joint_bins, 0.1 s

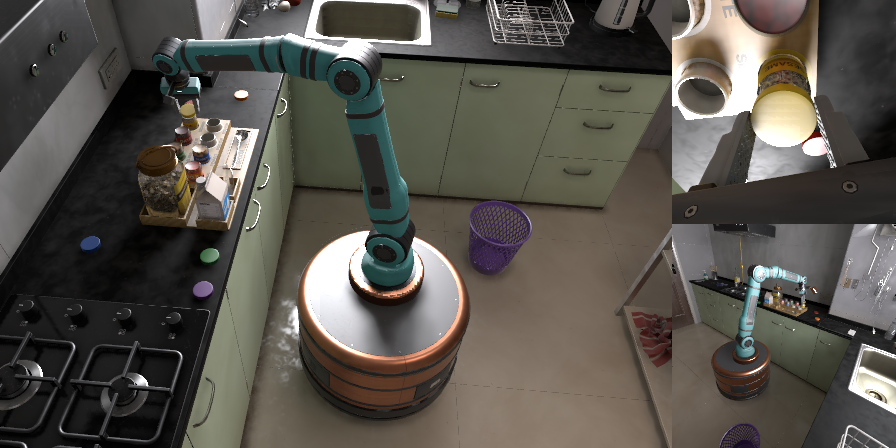R joints -79 10 93 -13 73 71, 243 692 925, 23 5 -97, -20 98 0, 49. Base. Camera -1121 21 1953, 68 9 -73, 15 -99 2

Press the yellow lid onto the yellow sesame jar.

128 128 128 128 128 128 85 128 128 128
